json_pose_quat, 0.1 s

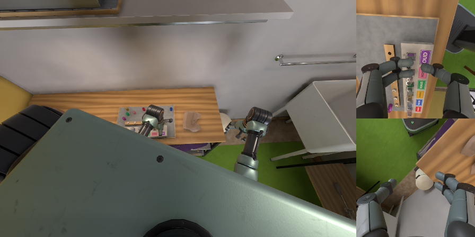R 451 -207 163, 0 0 -100, 32 95 1, 80, tips 0 -49 146, 12 48 146, -12 48 146. L 345 241 81, 3 1 -100, -91 -42 -3, 13, tips 0 18 130, 12 -12 126, -12 -12 125. Base. Head 22 64. Camera 105 21 866, 40 16 -90, 37 -93 0
{"right": {"position": [0.451, -0.207, 0.163], "rotation": [0.001, 0.161, 0.987, 0.003], "gripper": 0.080, "thumb": [0.000, -0.049, 0.146], "index": [0.012, 0.048, 0.146], "middle": [-0.012, 0.048, 0.146]}, "left": {"position": [0.345, 0.241, 0.081], "rotation": [0.010, -0.843, 0.538, -0.011], "gripper": 0.013, "thumb": [0.000, 0.018, 0.130], "index": [0.012, -0.012, 0.126], "middle": [-0.012, -0.012, 0.125]}, "base": [0.000, 0.000, 0.000], "head": [0.382, 1.124]}

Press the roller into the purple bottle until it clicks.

{"right": {"position": [0.452, -0.207, 0.163], "rotation": [0.000, 0.161, 0.987, 0.002], "middle": [-0.012, 0.049, 0.146]}, "left": {"position": [0.340, 0.240, 0.066], "rotation": [-0.001, -0.843, 0.538, -0.002], "gripper": 0.026, "thumb": [0.000, 0.018, 0.129], "index": [0.012, -0.024, 0.137], "middle": [-0.012, -0.025, 0.138]}, "base": [0.000, 0.000, -0.001], "head": [0.381, 1.124]}
